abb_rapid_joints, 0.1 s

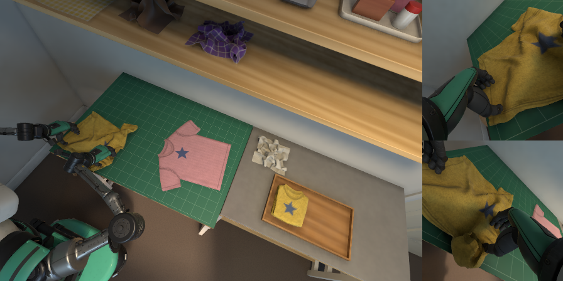R joints 131 47 -98 123 68 -78 77, 540 -86 17, 0 0 -100, 100 4 0, 47, tips 15 16 125, 21 78 126, 4 78 126, -13 79 122, -27 81 109. L joints 121 53 -89 120 66 -78 67, 568 125 17, 0 -1 -100, -100 5 0, 56, tips 15 -11 124, 21 -82 125, 4 -82 126, -13 -82 122, -28 -85 110. Torso joints 79. Base. Camera 325 -625 1007, 48 9 -87, 39 -91 12
T_ROB_R: MoveAbsJ [130.7,47.0,-97.9,123.1,68.4,-78.1,77.1], vmax, fine, tool0;
T_ROB_R: g_MoveTo 47.2;
T_ROB_R: Set_thumb [15.3,15.5,124.7];
T_ROB_R: Set_index [21.3,77.7,125.6];
T_ROB_R: Set_middle [3.7,77.7,125.7];
T_ROB_R: Set_ring [-12.6,78.7,121.8];
T_ROB_R: Set_little [-27.2,80.6,109.4];
T_ROB_L: MoveAbsJ [120.9,53.1,-88.8,119.9,65.6,-78.5,66.6], vmax, fine, tool0;
T_ROB_L: g_MoveTo 55.9;
T_ROB_L: Set_thumb [14.7,-11.3,124.3];
T_ROB_L: Set_index [21.4,-82.3,125.5];
T_ROB_L: Set_middle [3.8,-82.1,125.5];
T_ROB_L: Set_ring [-12.6,-82.4,121.7];
T_ROB_L: Set_little [-27.8,-84.9,109.6];
Set_torso [79.4];
Set_base [0.0,0.0,0.0];

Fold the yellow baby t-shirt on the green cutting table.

T_ROB_R: MoveAbsJ [130.3,47.0,-98.2,123.1,67.9,-77.9,77.3], vmax, fine, tool0;
T_ROB_R: g_MoveTo 47.3;
T_ROB_R: Set_thumb [15.4,15.3,124.7];
T_ROB_R: Set_index [21.2,77.2,125.6];
T_ROB_R: Set_middle [3.7,77.9,125.7];
T_ROB_R: Set_ring [-12.6,78.2,121.8];
T_ROB_R: Set_little [-27.3,80.8,109.3];
T_ROB_L: MoveAbsJ [120.6,53.3,-89.0,120.1,65.3,-78.2,66.7], vmax, fine, tool0;
T_ROB_L: g_MoveTo 56.0;
T_ROB_L: Set_thumb [14.8,-10.9,124.3];
T_ROB_L: Set_index [21.3,-82.6,125.5];
T_ROB_L: Set_middle [3.9,-82.3,125.6];
T_ROB_L: Set_ring [-12.5,-82.6,121.7];
Set_base [0.1,0.1,0.0];
